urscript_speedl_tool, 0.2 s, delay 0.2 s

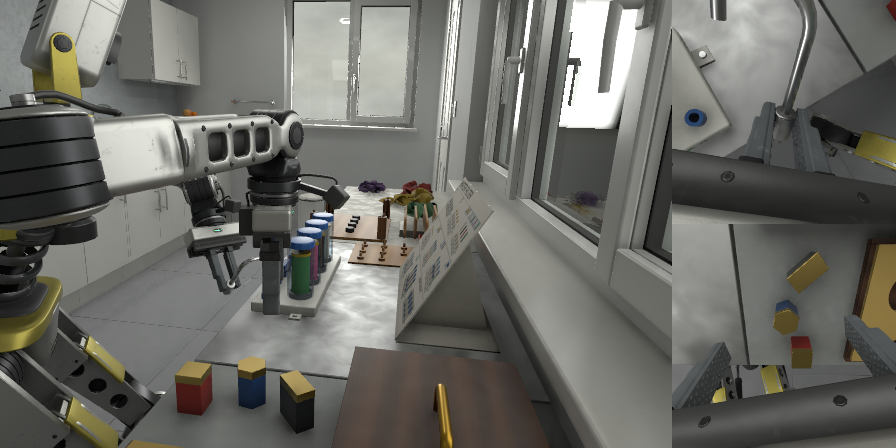R -78 238 592, 0 100 0, 7 0 -100, 110. L -204 340 857, 37 81 -46, -77 0 -63, 18. Base. Camera 420, 1 24 97, 100 -3 0

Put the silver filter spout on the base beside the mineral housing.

speedl(in_tool([0.000, 0.000, 0.000, 0.00, 0.00, 0.00]), a=5) # right
rq_move(0) # right
speedl(in_tool([0.002, -0.036, -0.014, 0.35, 0.49, -0.34]), a=5) # left
rq_move(255) # left
set_base([0.000, 0.000, 0.00])
